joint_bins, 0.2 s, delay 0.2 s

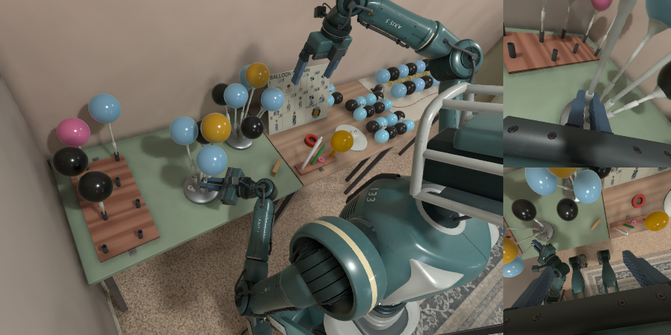R joints 134 11 -112 67 -46 97 -130, 478 -54 469, 0 0 -100, 0 -100 0, 110. L joints 5 10 -32 111 -50 -87 80, 471 231 104, 68 60 -42, 72 -67 20, 10. Torso joints 304. Base. Camera 43 534 908, 41 -47 -78, -51 -83 23

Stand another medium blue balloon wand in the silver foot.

128 128 128 128 128 128 128 255 128 128 128 123 127 131 132 13 128 128 128 128
